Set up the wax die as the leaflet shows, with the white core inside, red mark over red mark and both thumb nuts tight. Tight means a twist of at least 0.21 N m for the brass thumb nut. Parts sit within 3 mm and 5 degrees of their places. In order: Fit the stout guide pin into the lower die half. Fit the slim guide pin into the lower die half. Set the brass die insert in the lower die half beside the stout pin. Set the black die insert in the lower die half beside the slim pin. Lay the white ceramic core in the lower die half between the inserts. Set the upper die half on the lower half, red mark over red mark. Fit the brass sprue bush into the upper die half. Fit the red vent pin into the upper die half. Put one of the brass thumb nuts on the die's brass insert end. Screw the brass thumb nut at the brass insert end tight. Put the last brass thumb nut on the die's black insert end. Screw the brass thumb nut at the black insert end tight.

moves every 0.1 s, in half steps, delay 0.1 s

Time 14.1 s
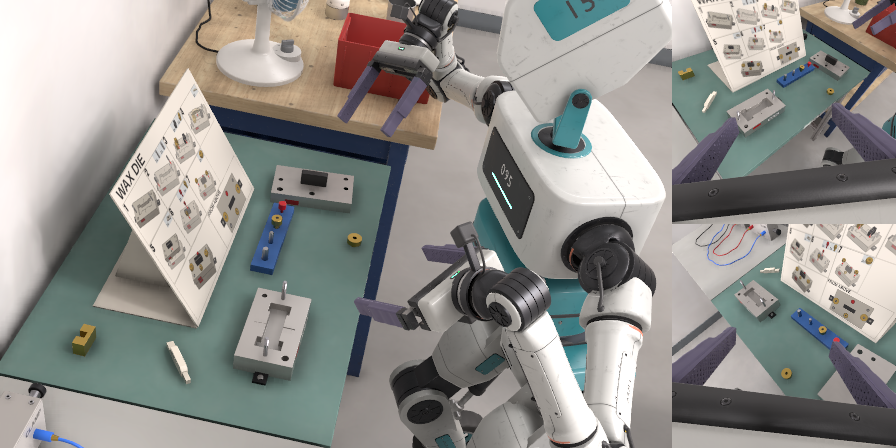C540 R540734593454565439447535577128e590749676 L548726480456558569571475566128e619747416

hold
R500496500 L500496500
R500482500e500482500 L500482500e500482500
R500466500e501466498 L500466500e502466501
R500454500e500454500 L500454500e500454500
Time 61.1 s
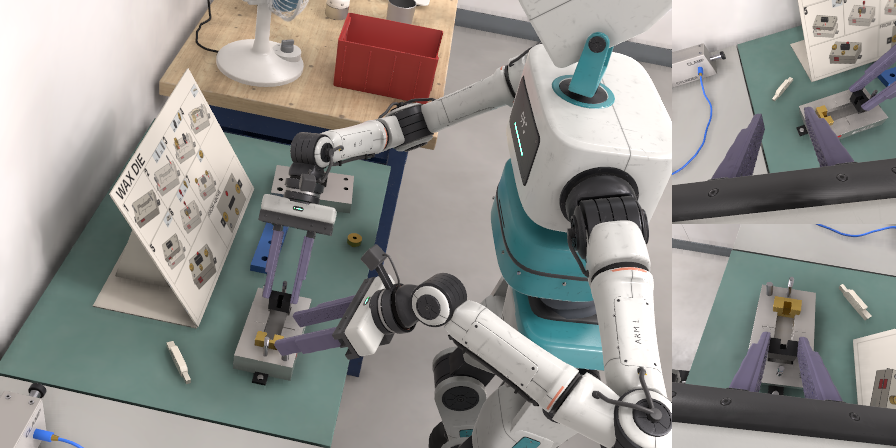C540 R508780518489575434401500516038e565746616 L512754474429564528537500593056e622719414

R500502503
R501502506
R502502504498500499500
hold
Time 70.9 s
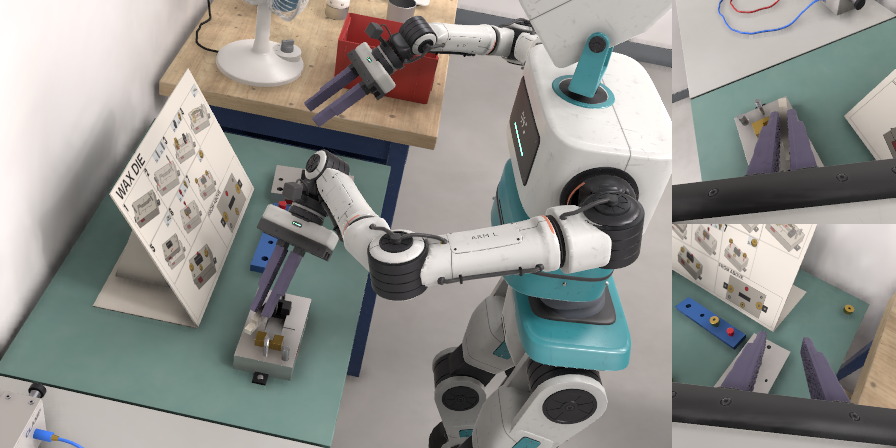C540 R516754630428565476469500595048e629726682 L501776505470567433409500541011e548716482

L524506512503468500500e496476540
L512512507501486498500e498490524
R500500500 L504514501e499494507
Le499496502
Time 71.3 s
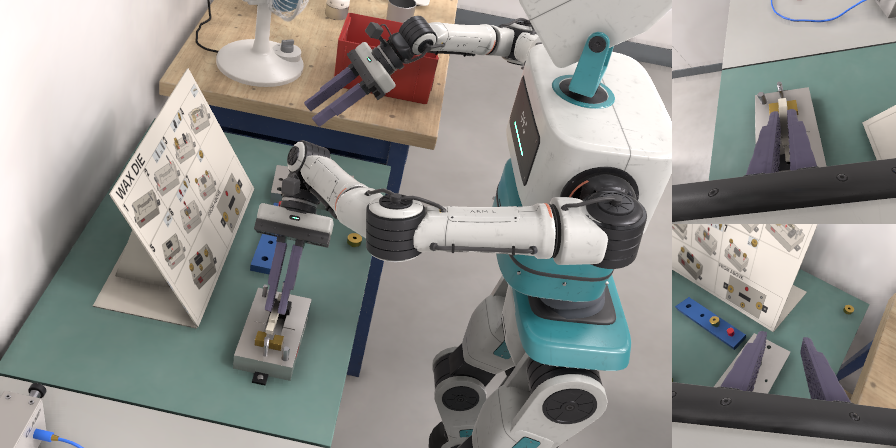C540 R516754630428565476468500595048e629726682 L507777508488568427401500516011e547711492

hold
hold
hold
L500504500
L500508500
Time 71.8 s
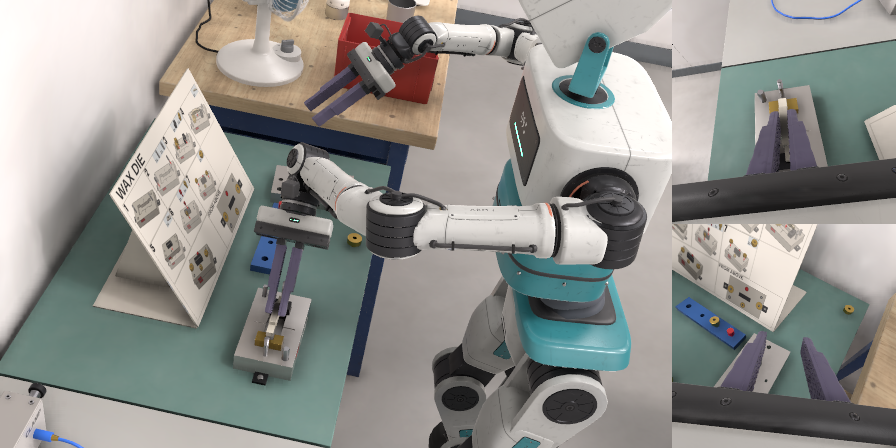C540 R516754630428564476468500595048e629726682 L507778508488568428401500517011e547710492

L500508500e500496503
L499506502e499490507
L499504502e498490509
L502506501e499492504
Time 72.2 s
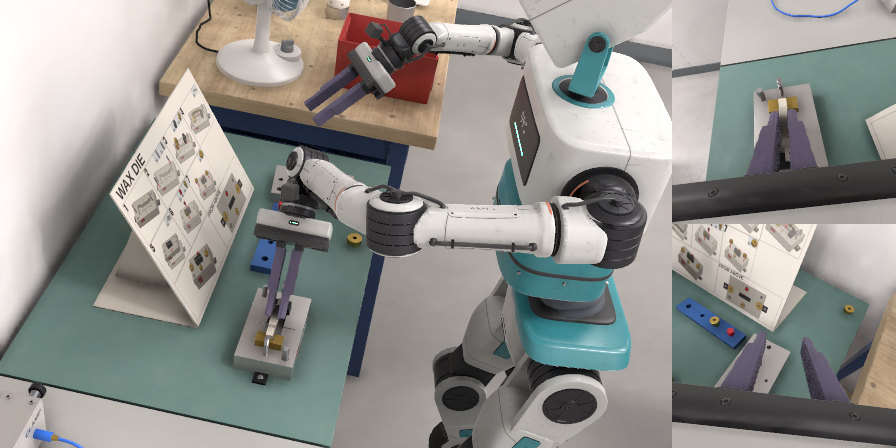C540 R516754630428564476468500595048e629726682 L507780508488568428401500517011e547709493

L502508501502500501500e498494506
L500508500e499492504
L500510500e500498503
L500510500e500504503
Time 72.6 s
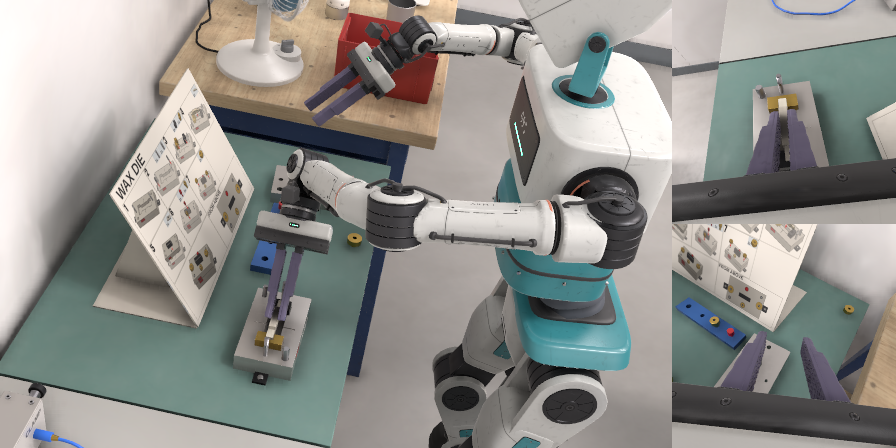C540 R516754630428564476468500595048e629726682 L507781508488568428401500516011e546708494

L500512500e499508507
L500512500
L500510500
L500506500
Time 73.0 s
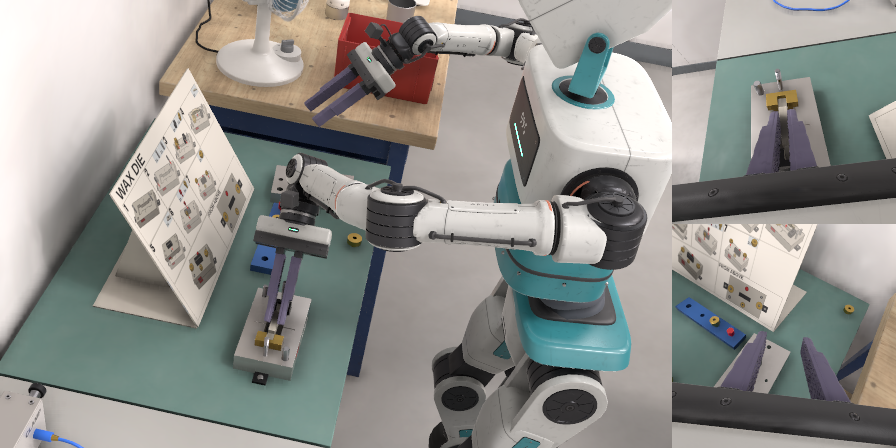C540 R516754630428565476468500595048e629726682 L507784508488568428401500516011e547709495

L500504500
hold
hold
L500500500500500500500
hold
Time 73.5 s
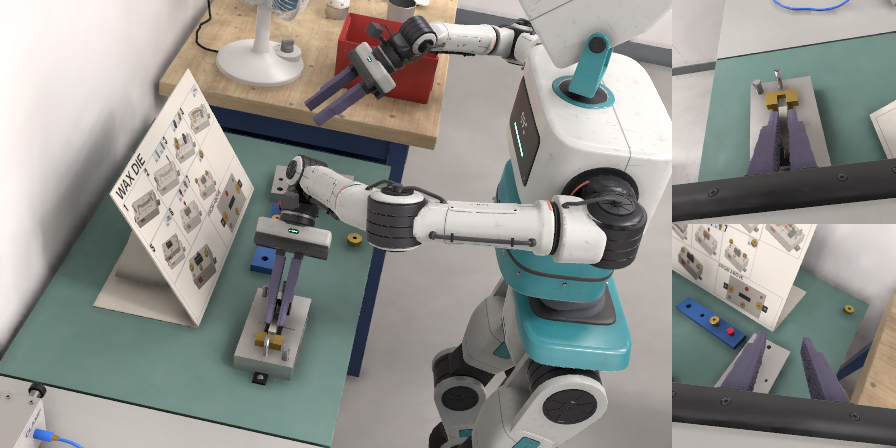C540 R516754630428564476468500595048e629726682 L507784508488568427401500516011e547709495

hold
hold
L500500500500500500511
hold
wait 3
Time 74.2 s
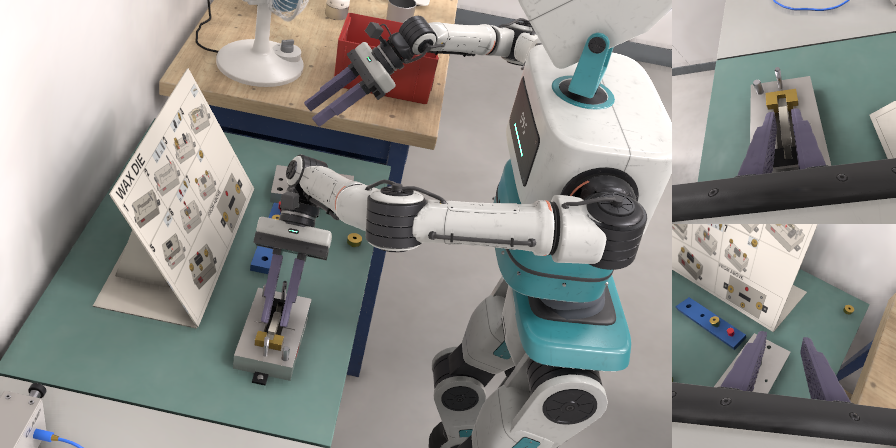C540 R516754630428564476468500595048e629726682 L507784508488568427401500516022e547709495

hold
L499478504e499476502
L500458513501506498500e496458502
L499458533501524498500e498454503
L498470550501540498500
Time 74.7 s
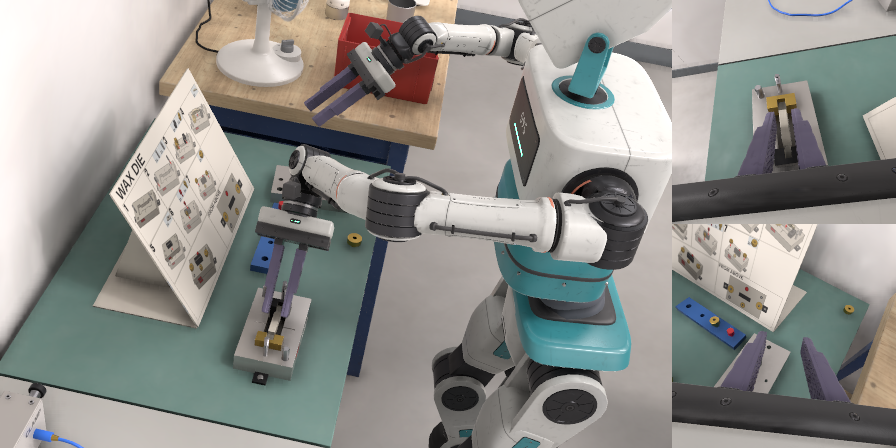C540 R516754630428564476468500595048e629726682 L507779510485568428402500521022e546705495

L497476562501552498500
L498478567501556498500
L498478570501558498500
L499480571501558498500
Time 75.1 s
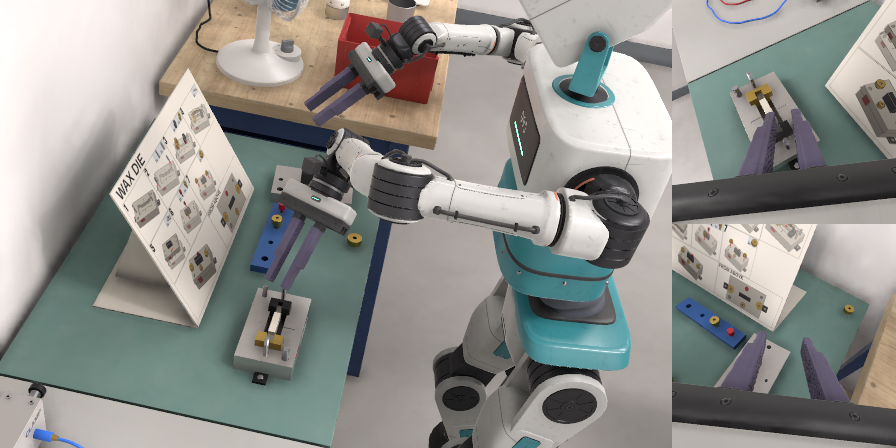C540 R516754630428564476468500595048e629726682 L506773524459569440418500557022e546697496

L501482572501558498500
L503484574501558498540
L503488574501560498540
L503490574501560498540
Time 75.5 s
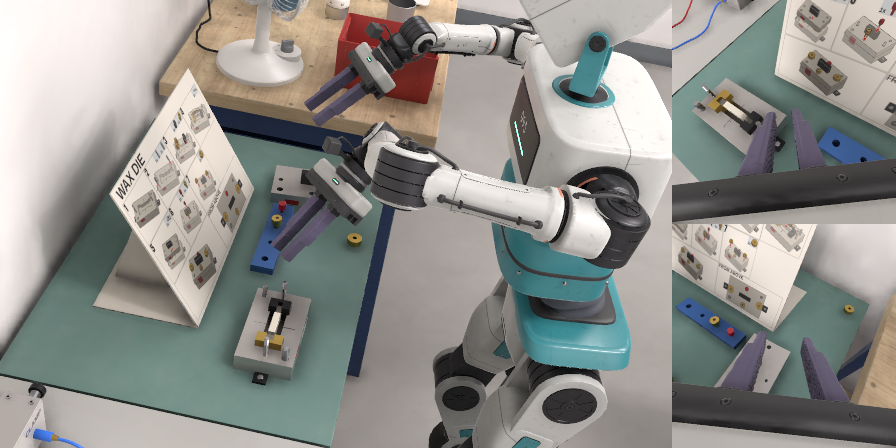C540 R516754630428564476468500595048e629726682 L507769540438570464451501587022e547691496

L504494575502558497540
L507498577502558497531e503482487
L509500576501558498500e503482487
L509500576501558498500e501490483
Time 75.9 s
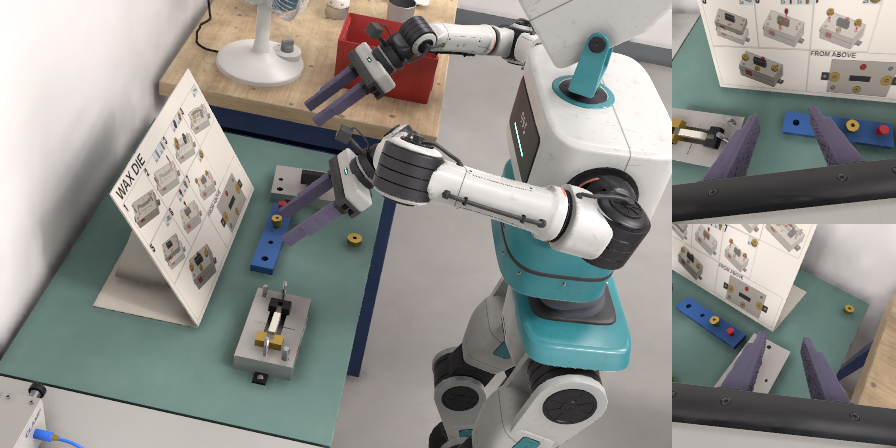C540 R516754630428564476468500595048e629726682 L508768556430571495493500600076e547686494

L509500576501560498500e501490480
L511500576501560498500
L514502575500558497500
L515502574500558497500
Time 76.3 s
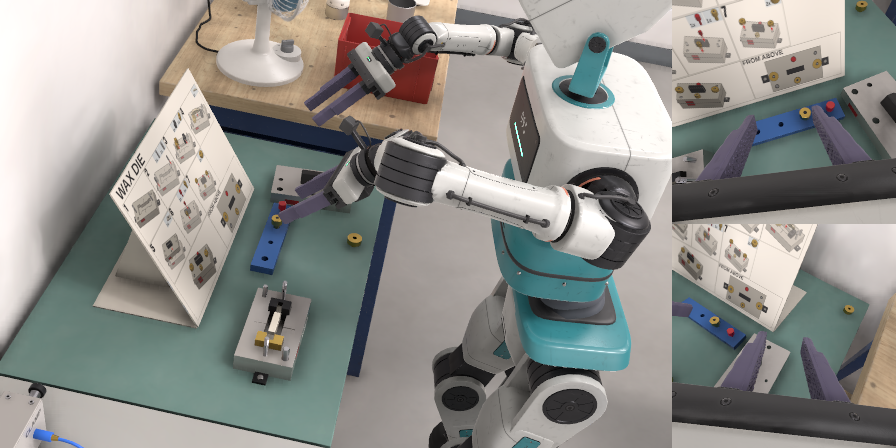C540 R516754630428564476468500595048e629726682 L510768573435572526537500593076e547684490

L515504574500560497500e502492494
L517506572501560498500e503486505
L518510571500560497500e503486518
L519510566498556499500e507478536
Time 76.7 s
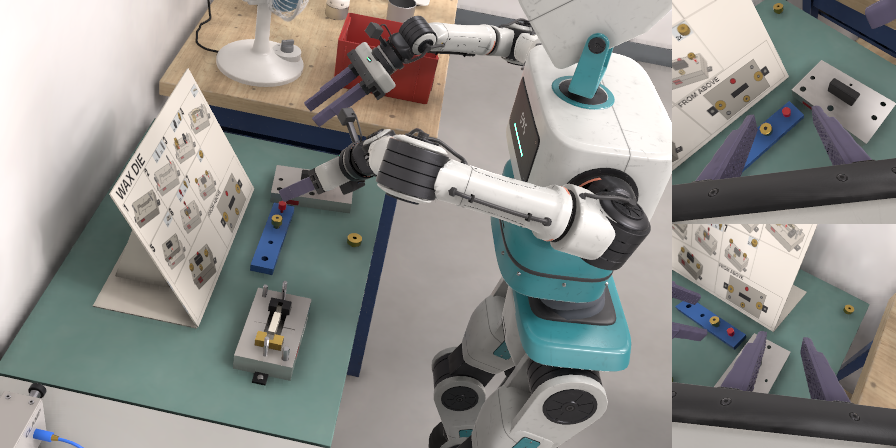C540 R516754630428565476468500595048e629726682 L514770589454573550574500567076e548682490

L513506548500540500500e508478535
L506502528501522498500
L505502517501514498500
L504502514500512500500
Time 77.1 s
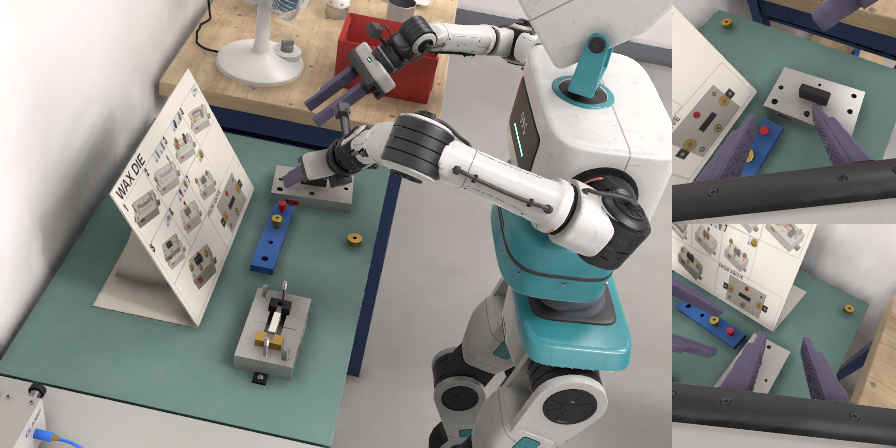C540 R516754630428565476468500595048e629726682 L516771598469573560589500546076e549678497

L508506516498514499500e516472541
L508506516498514499500e527458560
L501500518500512503500e519474546
L497498520502510504500e487528490
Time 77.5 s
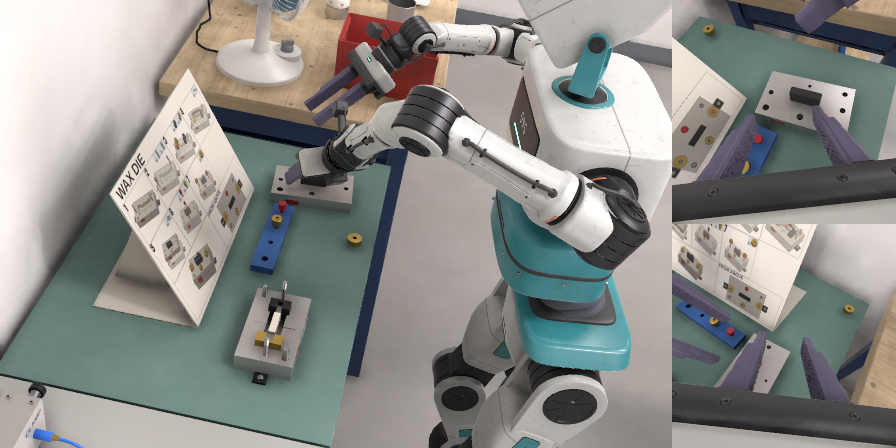C540 R516754630428564476468500595048e629726682 L517772602476574563593500536076e553672506

L502504517500514500500e464578443
L508508519497524498500e462610439
L512506530498532499500e474622459
L514508537500536500500e487614487
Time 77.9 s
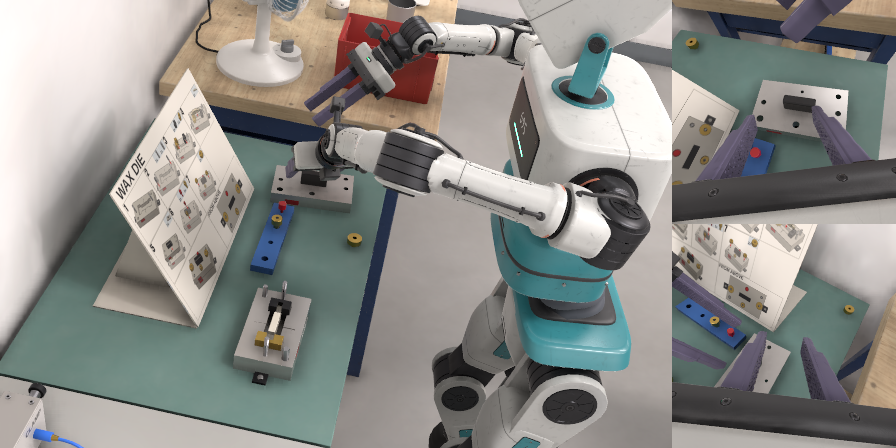C540 R516754630428565476468500595048e629726682 L518772607485574565597500523076e548686499

L513510538499536502500e502600514
L513508538499536502500
L509506527500526500500
hold
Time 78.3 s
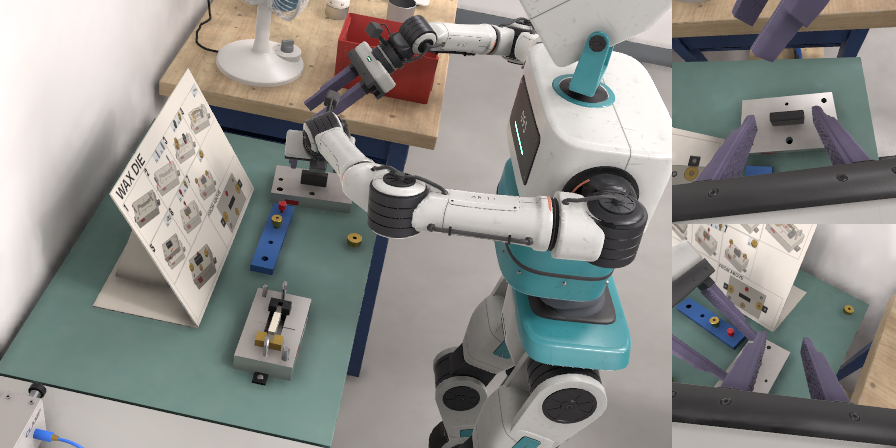C540 R516754630428565476468500595048e629725682 L521774615503575566600499497076e547707501

L500500503502502501500
hold
hold
L501516506
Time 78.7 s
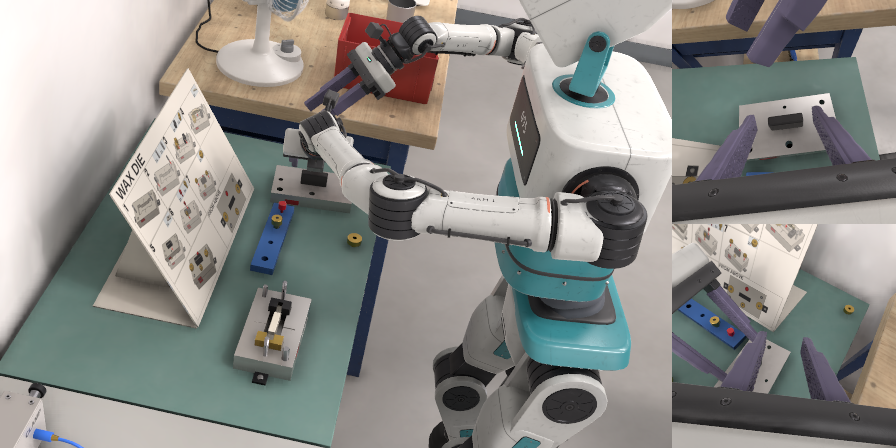C540 R516754630428564476468500595048e629726682 L521774615504574567600500494076e548710503

L502536514
L501544518
L500538516
L502530514
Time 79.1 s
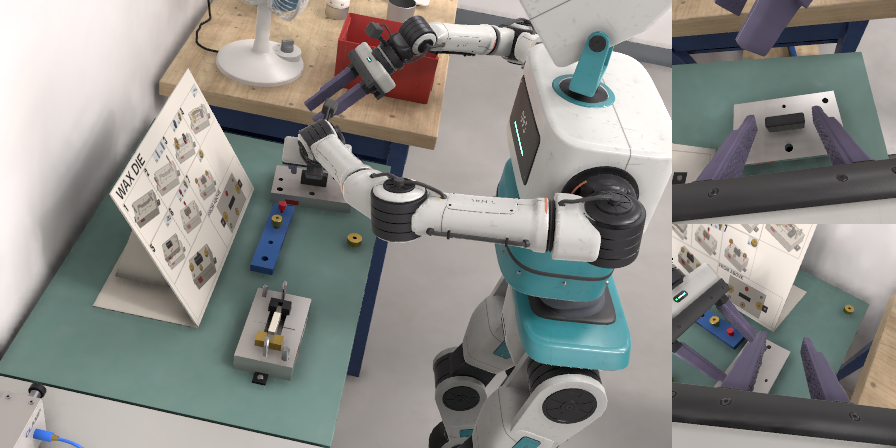C540 R516754630428565476468500595048e629726682 L522782618504574567600500494076e549714506

L500526513
L501518508
hold
hold
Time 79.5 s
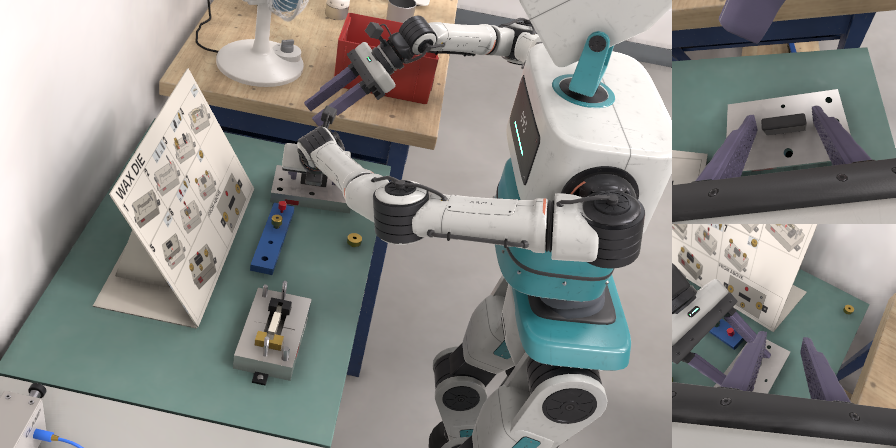C540 R516754630428565476468500595048e629726682 L522786621504574567600500494076e551718510

L500500500500500500460
L500500500500500500460
L500500500500500500460
hold
L498500499500500500460
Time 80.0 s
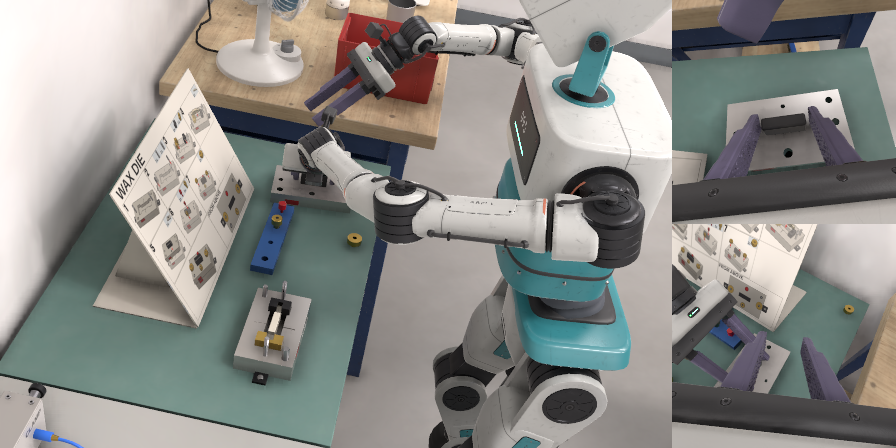C540 R516754630428564476468500595048e629726682 L522786620504574567600500494056e551718510

L500500500500500500490
L500500500500500500490
L500500500500500500490
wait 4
L499480494500498500500
L497458485500494500500
L491428470502488501500
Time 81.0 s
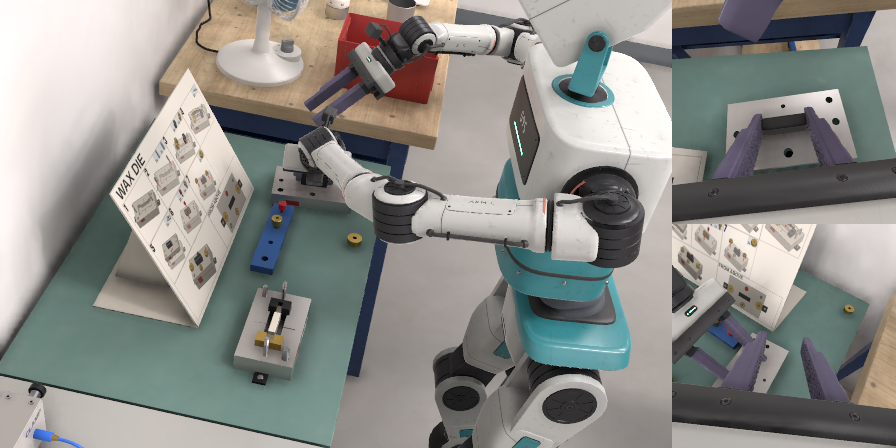C540 R516754630428565476468500595048e629726682 L522785619503575566600500495056e551717509

L490412448502480501500
L488412432503474500500
L487422423501472498500
L485440416501470498500
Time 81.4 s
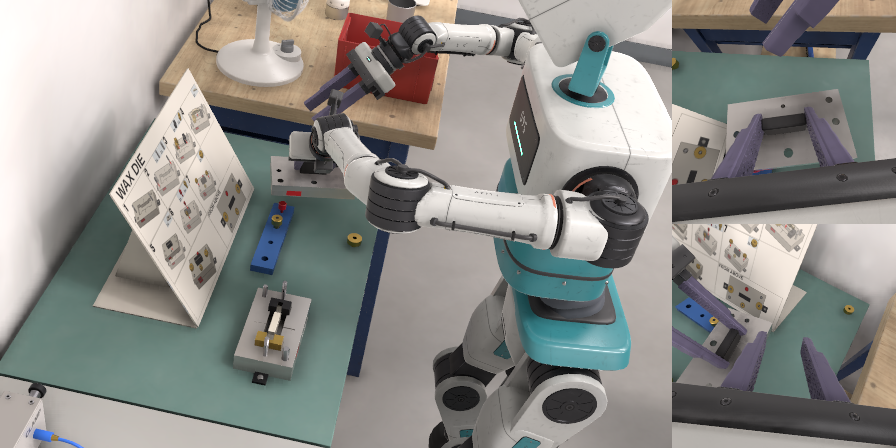C540 R516754630428564476468500595048e629726682 L519769607492575566599500512056e546701496

L483458412502466501500e511410438
L484476408500464500500e518420445
L486484409501466498500e518446445
L484490408501466498500
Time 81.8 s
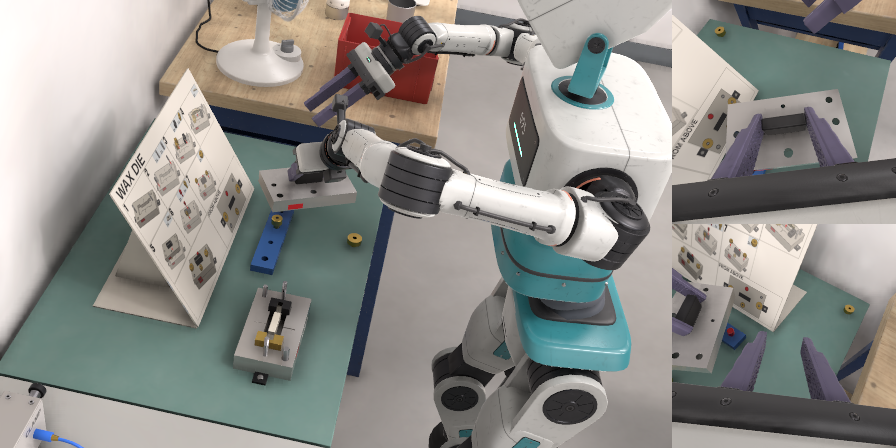C540 R516754630428564476468500595048e629726682 L516763588475575561593500537056e548682482

L484494405500464500500
L484496405500464500500
L484494408503464500500e519514428
L485494406502464501500e521512435
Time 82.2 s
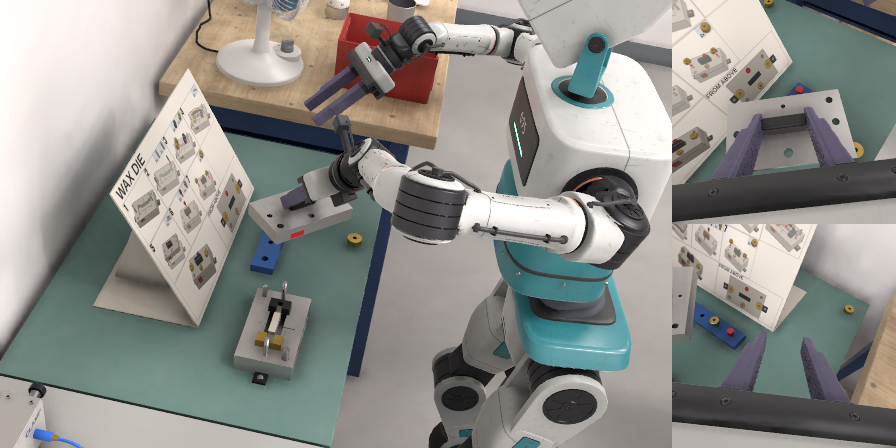C540 R516754630428564476468500595048e629726682 L513762568460575553579500561056e551680467

L485494406500464500500e523510439
L484494405500464500500e526508442
L482494404502464501500e528508446
L485494403502464501500e530506450
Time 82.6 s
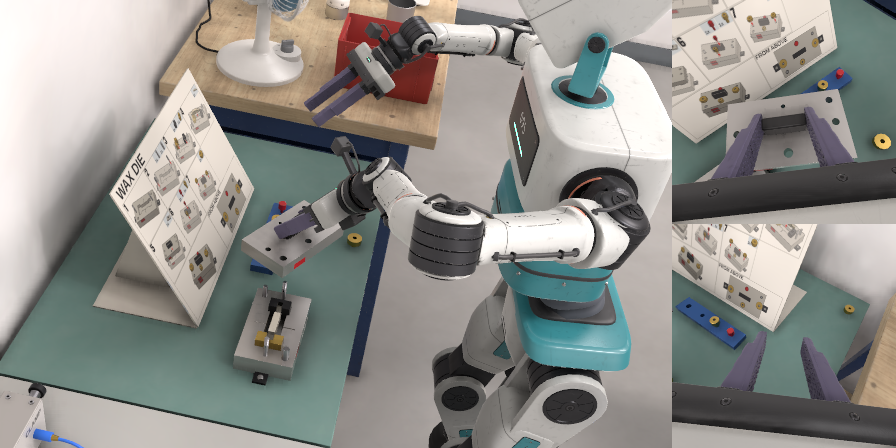C540 R516754630428565476468500595048e629726682 L510762547447575540560500580056e556683453

L486494405499466502500e529508454
L487496410499468502500e528510458
L488498419500470500500e526508464
L490500426500472500500e522508472
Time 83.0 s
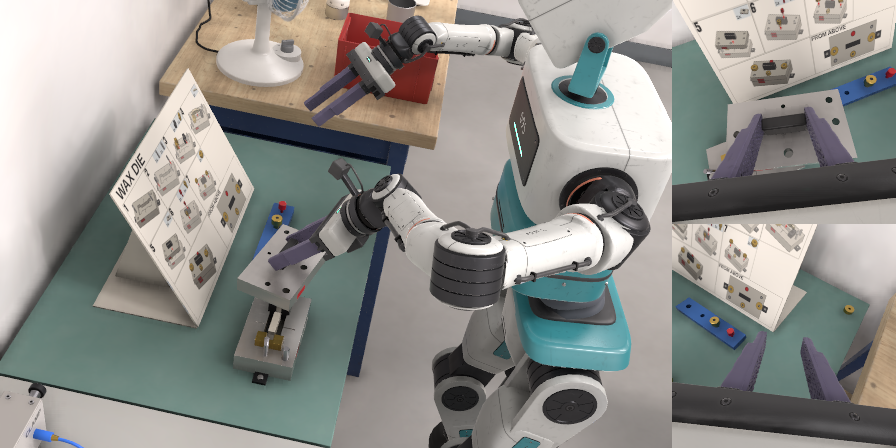C540 R516754630428565476468500595048e629726682 L507763527438574526538500593056e563685443

L491498431499474502500e521504473
L494500437499476502500e520504475
L495500445499480502500e517506478
L498504468500488500500e510508487
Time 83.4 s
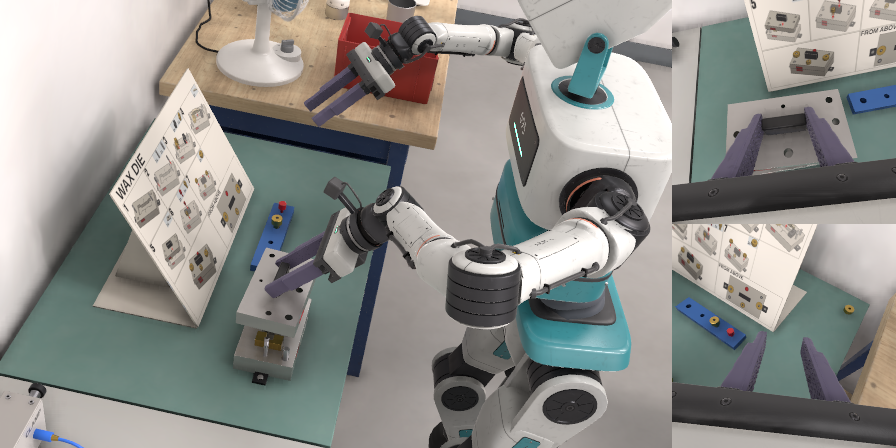C540 R516754630428565476468500595048e629726682 L505764513435575513520500598056e567686437

L500508490e501506498
Le499504502
L502498501
L502494501500500503500
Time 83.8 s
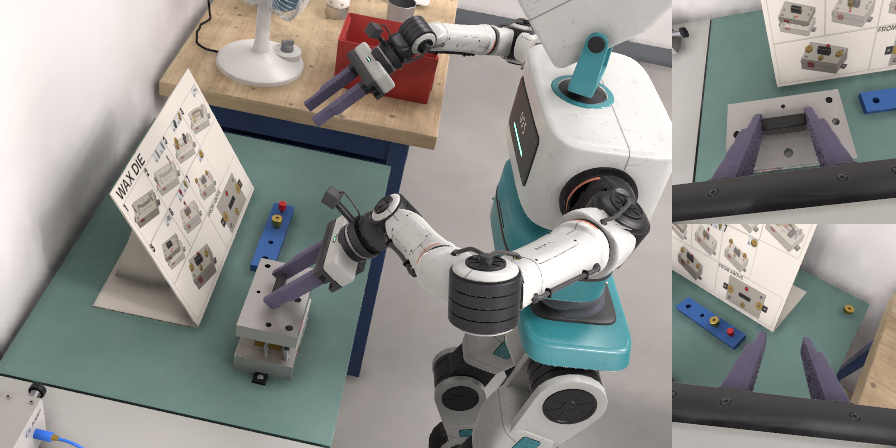C540 R516754630428565476468500595048e629726682 L505766510435575511516500599056e568688436

hold
hold
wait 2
L501492498
hold
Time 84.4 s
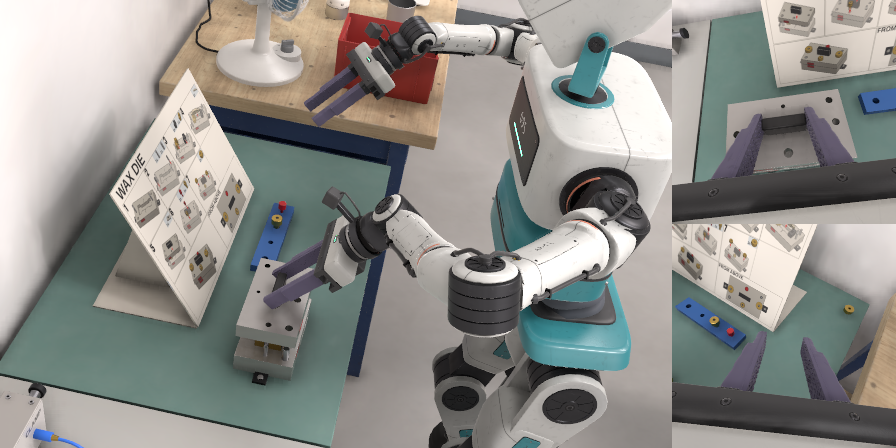C540 R516754630428565476468500595048e629726682 L505766510434575511516500599056e568688436

hold
hold
L502496501
L503500502
L503502502
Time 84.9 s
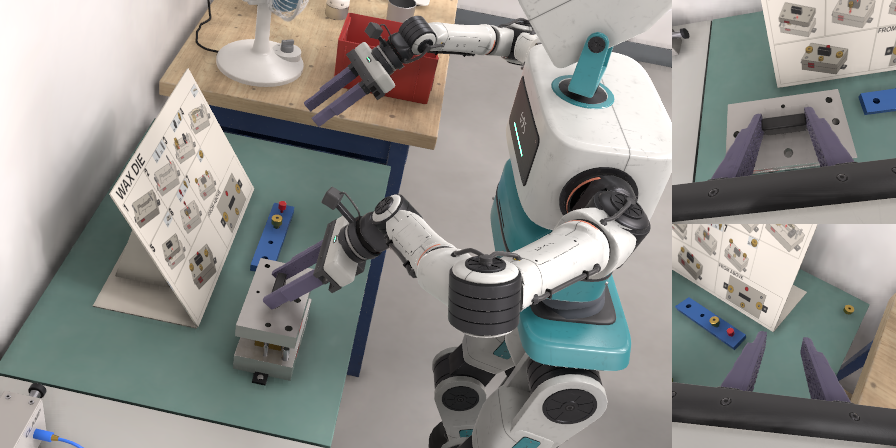C540 R516754630428565476468500595048e629726682 L504766510434575511516500599056e568688435

L503502500
L503500500
L503498500
L502500501
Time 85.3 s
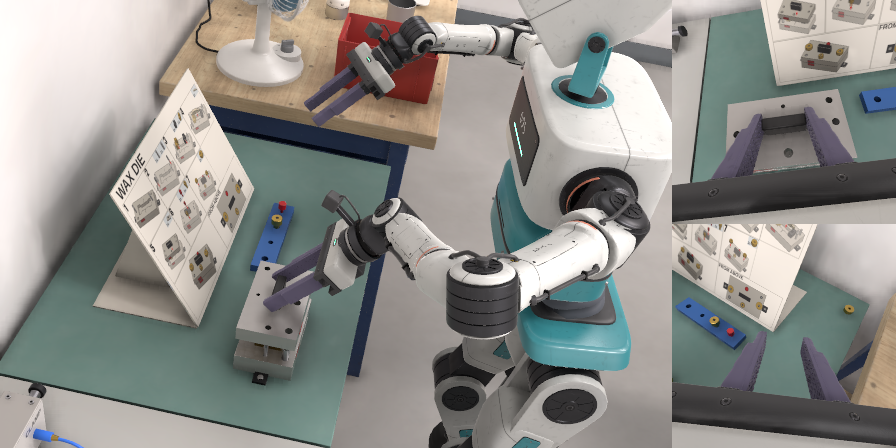C540 R516754630428565476468500595048e629726682 L505768510434575511516500599056e568689436

L502502501
L503504500
L503504500e499496502
L503506500
